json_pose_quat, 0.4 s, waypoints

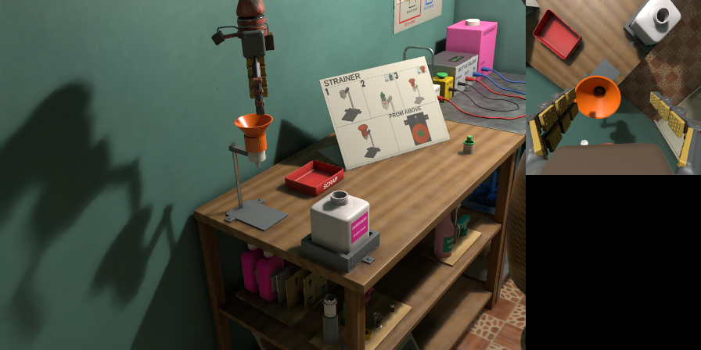R 711 350 346, -2 0 -100, -68 73 1, 118. Base. Camera -127 1242 761, 62 -65 -45, -75 -66 -9
{"arm": {"position": [0.711, 0.350, 0.346], "rotation": [0.008, 0.367, -0.930, -0.002], "gripper": 0.118}, "base": [0.000, 0.000, 0.000]}

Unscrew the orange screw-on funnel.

{"arm": {"position": [0.744, 0.344, 0.325], "rotation": [0.003, 0.320, -0.947, 0.003]}}
